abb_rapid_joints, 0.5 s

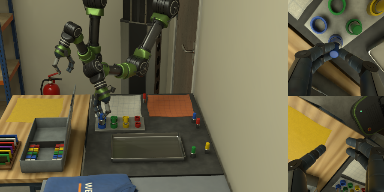R joints -3 6 141 -22 -109 -161, 440 -243 988, 0 0 -100, -86 51 0, 40, tips 0 -29 145, 12 28 146, -12 28 146. L joints -17 36 76 -38 -103 -108, 665 103 904, -2 -5 -100, 40 92 -5, 7, tips 0 12 144, 12 -11 146, -12 -13 147. Torso joints 577. Base. Camera 2124 862 1868, -83 -31 -46, -36 93 2
T_ROB_R: MoveAbsJ [-2.7,5.5,140.5,-21.8,-109.4,-161.1], vmax, fine, tool0;
T_ROB_R: g_MoveTo 39.8;
T_ROB_R: Set_thumb [0.0,-29.1,145.4];
T_ROB_R: Set_index [11.5,27.8,146.3];
T_ROB_R: Set_middle [-11.5,27.8,146.3];
T_ROB_L: MoveAbsJ [-17.0,36.1,76.0,-37.9,-103.3,-108.4], vmax, fine, tool0;
T_ROB_L: g_MoveTo 6.6;
T_ROB_L: Set_thumb [0.0,12.0,144.4];
T_ROB_L: Set_index [11.5,-10.8,146.2];
T_ROB_L: Set_middle [-11.5,-12.8,146.6];
Set_torso [576.8];
Set_base [0.0,0.0,0.0];

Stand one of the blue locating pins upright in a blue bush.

T_ROB_R: g_MoveTo 39.7;
T_ROB_R: Set_thumb [0.0,-28.6,145.6];
T_ROB_R: Set_index [11.5,27.6,146.2];
T_ROB_R: Set_middle [-11.5,27.6,146.2];
T_ROB_L: MoveAbsJ [-17.0,35.5,74.8,-37.6,-101.9,-107.2], vmax, fine, tool0;
T_ROB_L: g_MoveTo 0.0;
T_ROB_L: Set_thumb [0.0,-0.6,139.2];
T_ROB_L: Set_index [11.5,-0.1,142.0];
T_ROB_L: Set_middle [-11.5,-1.1,142.2];
Set_base [0.0,0.1,0.0];
